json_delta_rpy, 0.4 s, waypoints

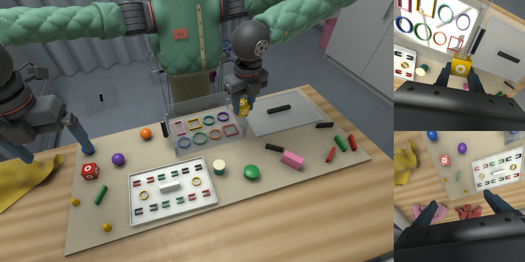R 800 -386 252, 0 0 -100, 0 100 0, 110. L 664 71 139, 1 0 -100, -21 98 0, 37. Camera 1120 -128 587, -66 7 -74, 19 98 -8

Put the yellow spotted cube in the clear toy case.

{"right": {"position": {"x": -0.2, "y": -0.1, "z": 0.3}, "rotation": {"roll": -0.1, "pitch": -0.1, "yaw": 0.0}}, "left": {"position": {"x": -57.0, "y": -108.1, "z": -9.9}, "rotation": {"roll": -0.4, "pitch": 0.2, "yaw": -7.0}, "grip": 0.28}}
